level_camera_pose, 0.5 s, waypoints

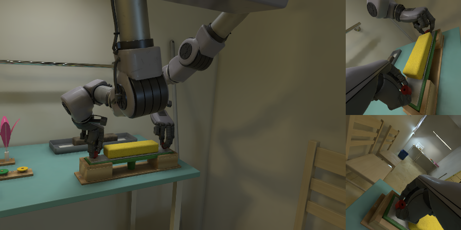R -9 337 1081, -1 100 -9, 52 -7 -85, 21, tips 15 28 125, 22 64 126, 5 64 126, -11 40 65, -27 38 59. L -245 337 931, -4 100 8, -15 7 -99, 21, tips 15 -27 125, 22 -64 126, 5 -63 125, -11 -40 66, -27 -38 59. Base. Camera 431, 1 20 98, 100 -7 0
R498584520499600491552493415021t500500500i500500500m500500500r500500500l500500500 L439584483496600508485507401021t500500500i500500500m500500500r500500500l500500500 B500500500

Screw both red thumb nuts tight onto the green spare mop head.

R498585520492600496465493407002t506541479i498479491m500481490r500500495l500500496 L439585483503600508414507450001t505458480i498522491m500518491r500500495l500500496
